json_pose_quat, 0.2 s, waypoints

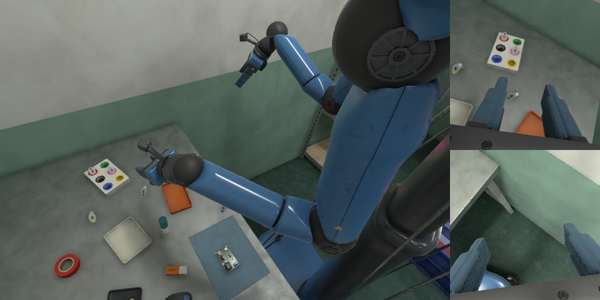R 571 -259 263, 46 20 -87, 45 -89 4, 94. L 506 286 222, 82 -1 -57, 4 -100 9, 44. Base. Camera 55 523 780, 41 -56 -72, -77 -63 5
{"right": {"position": [0.571, -0.259, 0.263], "rotation": [0.043, -0.939, -0.229, -0.253], "gripper": 0.094}, "left": {"position": [0.506, 0.286, 0.222], "rotation": [0.028, 0.886, 0.038, 0.461], "gripper": 0.044}, "base": [0.000, 0.000, 0.000]}

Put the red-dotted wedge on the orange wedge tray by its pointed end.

{"right": {"position": [0.571, -0.260, 0.262]}, "left": {"position": [0.553, 0.299, 0.230], "rotation": [0.024, 0.884, 0.031, 0.465]}}
